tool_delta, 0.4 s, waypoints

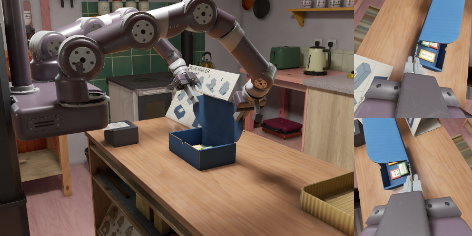R 207 336 1229, -20 73 65, 95 -1 30, 6. L 76 336 1481, 42 73 -54, -79 1 -62, 6. Base. Camera 516, 0 26 96, 100 1 0

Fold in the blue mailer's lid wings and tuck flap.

R501486501479499522494 L501514501521500478494 B500500500
